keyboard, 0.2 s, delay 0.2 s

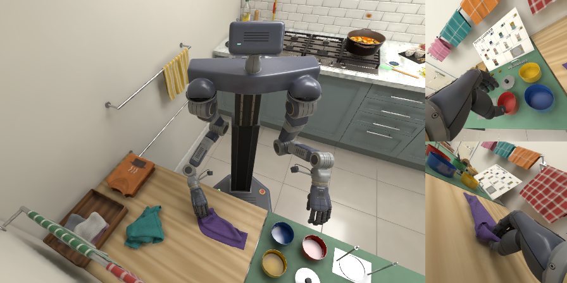R -99 1092 467, 16 89 -43, 30 -45 -84, 12, tips 15 31 125, 21 57 126, 4 59 126, -12 60 122, -28 60 109. L 356 896 365, -3 98 -18, 15 18 97, 47, tips 15 -16 125, 21 -78 125, 4 -78 125, -13 -78 122, -28 -80 109. Base. Camera 1899, -4 75 66, 100 6 0

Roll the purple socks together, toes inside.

R> x12 thumb 0 3 0 index 0 -3 0 middle 0 -4 0 ring 0 -4 0 little 0 -4 0 L> x1
